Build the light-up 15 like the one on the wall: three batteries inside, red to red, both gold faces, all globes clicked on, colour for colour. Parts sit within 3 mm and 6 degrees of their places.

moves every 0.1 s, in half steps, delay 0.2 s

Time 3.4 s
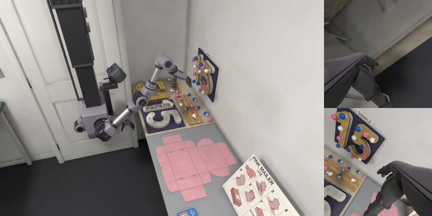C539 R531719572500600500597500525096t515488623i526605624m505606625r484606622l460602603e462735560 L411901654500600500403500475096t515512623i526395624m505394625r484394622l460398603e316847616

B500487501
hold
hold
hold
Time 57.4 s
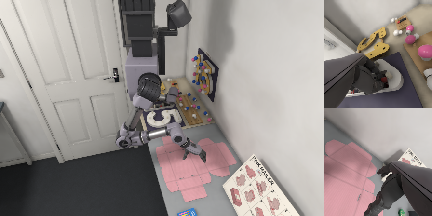C539 R545782470500599489600500506096t515488623i526605624m505606625r484606622l460602603e442747480 L510814644500600500555500416001t515466625i521443626m505456564r488458558l472461552e445748610

hold
hold
hold
hold
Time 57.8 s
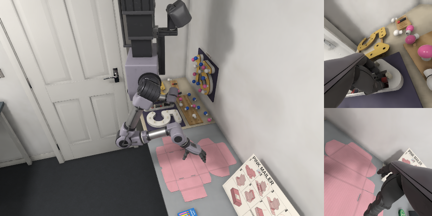C539 R545782470500599489600500506096t515488623i526605624m505606625r484606622l460602603e442747480 L510814644500600500555500416001t515466625i521443626m505456564r488458558l472461552e445748610

hold
hold
hold
Lt501495499i499506498
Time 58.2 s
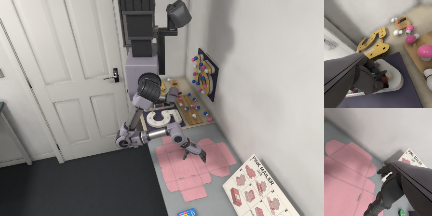C539 R545782470500599489600500506096t515488623i526605624m505606625r484606622l460602603e442747480 L510814644500600500555500416001t515466625i521443626m505456564r488458558l472461552e445748610

Lt500499500i500501500
Lt500501500i500499500
hold
Lt500502500i500499500
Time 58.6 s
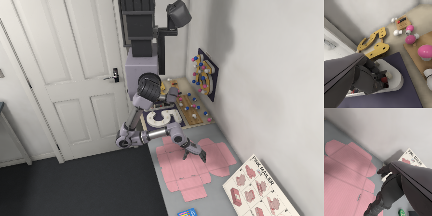C539 R545782470500599489600500506096t515488623i526605624m505606625r484606622l460602603e442747480 L510814644500600500555500416002t515466625i521442626m505456564r488458558l472461552e445748610

Li500498500
Lt500505500i500495500
Lt500506500
Lt500507500i501494500
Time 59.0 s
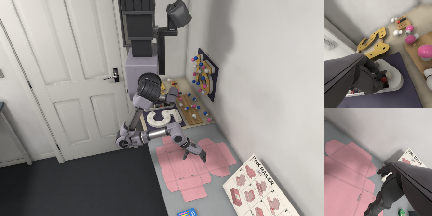C539 R545782470500599489600500506096t515488623i526605624m505606625r484606622l460602603e442747480 L510814644500600500555500416002t515466624i521442626m505456564r488458558l472461552e445748610

Li501493501
L500500500t500508501i501492501
L500496500m500501503r500501502l500501502
L501488506t499503501i500497501m500500506r500501505l500501504
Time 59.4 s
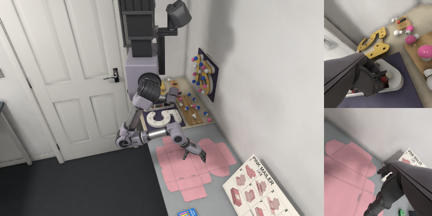C539 R545782470500599489600500506096t515488623i526605624m505606625r484606622l460602603e442747480 L510814644500600500555500416002t515467623i521442624m505456564r488458558l472461552e445748610

L503476522t499500500i500501500m500500501r500500501l500500501
L508468545500502500500m500499497r500499498l500499498
L517466576500504500500i500500499
L522468598500506500500t500504500i500494500m500501502r500501502l500501501
